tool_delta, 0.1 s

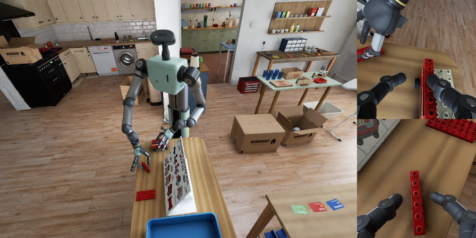R -288 1033 777, 37 76 -53, -79 -5 -62, 39, tips 0 -29 145, 23 102 130, 0 27 147, -23 102 130. L -195 951 949, -80 58 -16, -20 0 98, 29, tips 0 24 145, 23 -103 129, 0 -23 146, -23 -103 129. Base. Camera 1883, -2 61 79, 100 3 0

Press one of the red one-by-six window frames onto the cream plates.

R496499504500500500501t500500501i500501499m500499500r500501499 L500500500500500500499t500499500i500500500m500500499r500500500 B500500500
